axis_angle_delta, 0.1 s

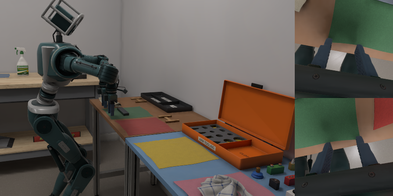R 290 -223 35, 0 1 -100, -2 -100 -1, 45. L 297 -39 36, 1 0 -100, -1 -100 0, 44. Base. Camera -182 -1872 526, 38 90 -23, 92 -39 3

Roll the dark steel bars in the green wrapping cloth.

right position: 0.0 0.0 -1.5; rotation: 0.34 -0.90 -0.28 0.1
left position: 0.0 0.0 -1.5; rotation: -0.98 -0.10 0.17 0.1
base: 0.0 0.0 0.0
